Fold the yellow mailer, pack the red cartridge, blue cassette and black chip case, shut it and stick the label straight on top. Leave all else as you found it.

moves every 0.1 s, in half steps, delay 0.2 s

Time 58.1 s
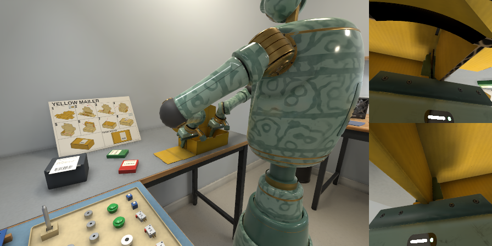C514 R541589506474590534420500440010e608519533 L496589468470587539420500440002e491524380

hold
hold
hold
hold
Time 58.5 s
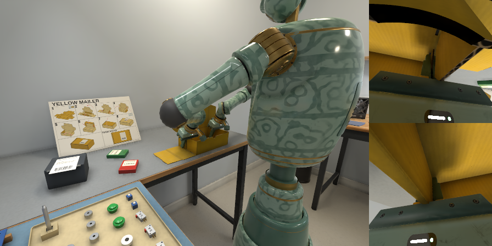C514 R541589506474590534420500440010e608519533 L496589468470587539420500440002e491524380

hold
hold
hold
hold
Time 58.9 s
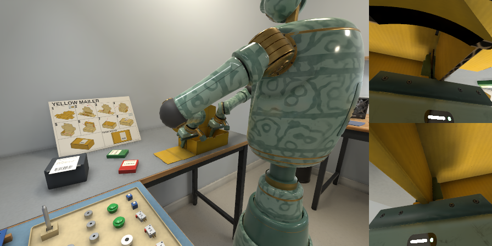C514 R541589506474590534420500440010e608519533 L496589468470587539420500440002e491524380

hold
hold
hold
hold
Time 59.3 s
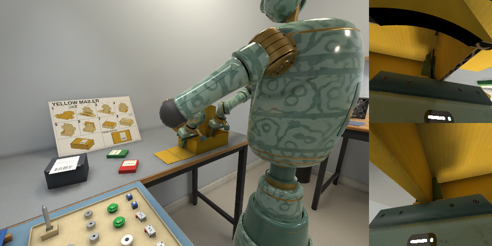C514 R541589506475591534420500440010e608519533 L496589468470587539420500440002e491524380

hold
hold
hold
hold
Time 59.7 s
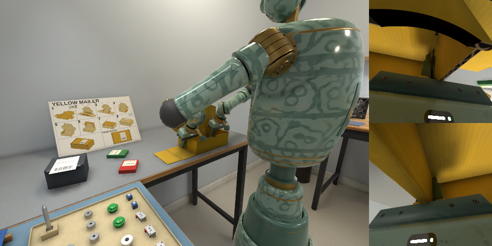C514 R541589506474591534420500440010e608519533 L496589468470587539420500440002e491524380

hold
hold
hold
hold
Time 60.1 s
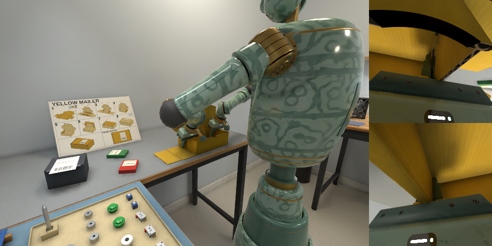C514 R541589506474591534420500440010e608519533 L496589468470587539420500440002e491524380

hold
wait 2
R498518504508500505490 L498500502502500500528
R498508500 L498494502
R498506500 L500478500e492486497
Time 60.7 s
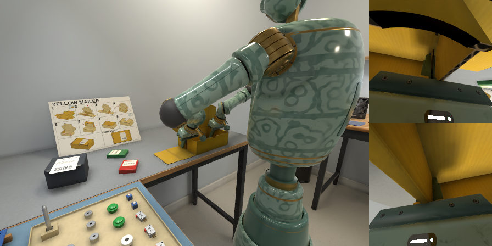C514 R541589506475591534420500440010e608519533 L496589468470587539420500440003e491524380

L500458498
L500436498
L496424498500500500496
L487428493502500496500
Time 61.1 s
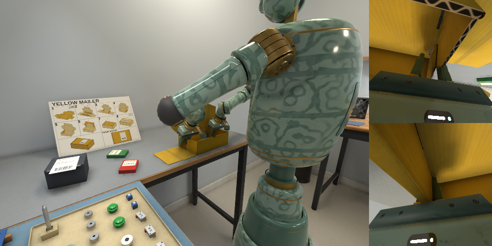C514 R541588506474590534420500440009e608519533 L496583468470586540420500440030e488520379

L475442484505502488488
R500506502503500508500 L457468470508502477500
R500506502501502512500 L436488458511502467492
R500506502501502512500 L426498451516502463500
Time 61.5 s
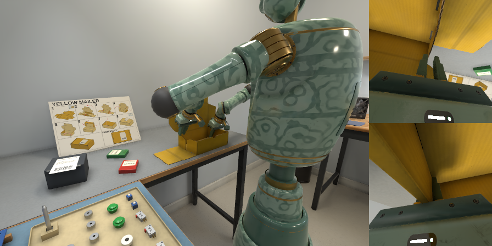C514 R541588506474590534420499440009e609519533 L492568465476587543420507441014e485512371

R500506502499500514500 L426500451518502464495
R500506502499502514500e518502506 L426506451517502468500
R500506502501502512500 L428512451517500471500
R500506502503502510500 L429522449517500473500
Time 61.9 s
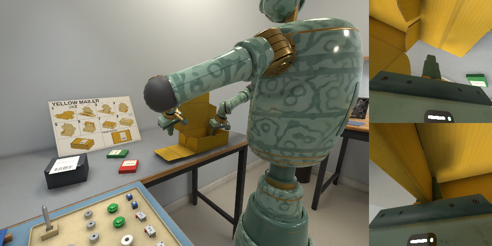C514 R541588506468590530420492440009e612519535 L476568455499585553425534444000e486506355

L432528451518500478500
L446538461516500479500
L462546472514502481500
L487556491511502487500
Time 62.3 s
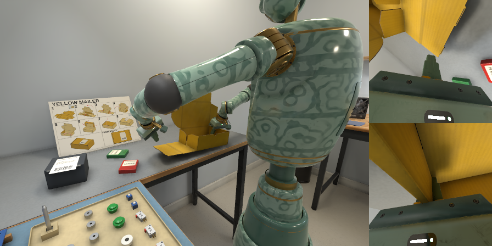C514 R541588506466590528420488441009e613518536 L462572445513577562432553449000e488508350

L510560505507500493500
L523550514
L524534518
L517516514500500500500
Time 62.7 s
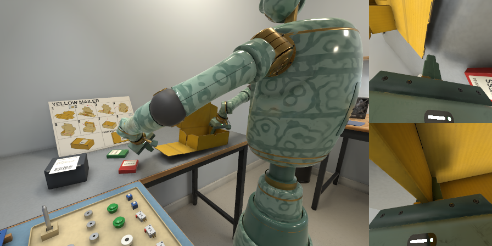C514 R541588506466590528420489440009e613518536 L459585442522570568438564454000e491518356

L508506505
hold
hold
hold
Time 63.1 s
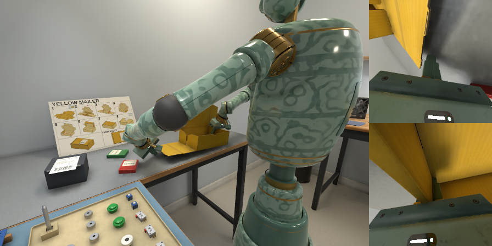C514 R541588506466590528420489441009e613518536 L462588444522570568438564454000e491519357

hold
hold
L498500500
hold
L500500500
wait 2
L506488503
L509474507e493480489
